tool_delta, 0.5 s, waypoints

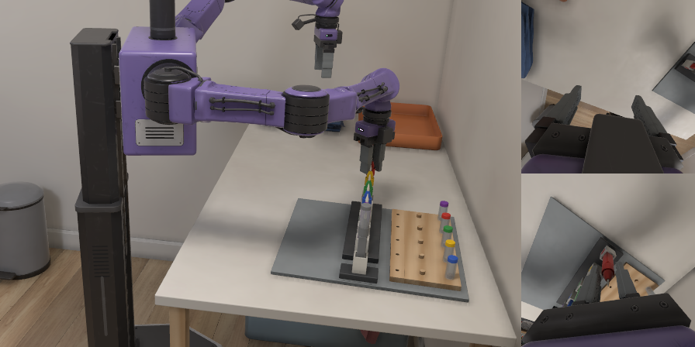R 303 573 1460, 1 100 0, 82 0 57, 29. L 198 403 1794, 0 100 0, 11 0 -99, 94. Base. Camera 1506, 1 38 92, 100 -4 0

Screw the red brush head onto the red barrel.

R500500500500501400471 L500500500 B500500500
